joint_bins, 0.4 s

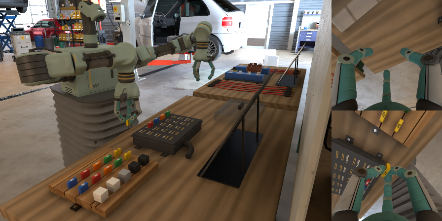R joints 103 31 -90 113 -114 112 31, 432 -111 978, 0 -1 -100, -97 -24 0, 3, tips 0 -11 145, 4 7 143, -6 7 143. L joints 131 78 -109 112 -125 136 -92, 360 441 1041, 0 0 -100, 24 -97 0, 71, tips 0 43 146, 37 -22 146, -37 -22 146. Torso joints 304. Base. Camera 1135 -645 1334, -65 68 -34, 72 69 -1

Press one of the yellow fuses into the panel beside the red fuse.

118 107 126 118 121 121 141 80 128 128 128 128 128 128 128 128 128 128 128 128 128 128 128 129 128 128 128 128 128 128 128 128 128 128 128 128 128 128
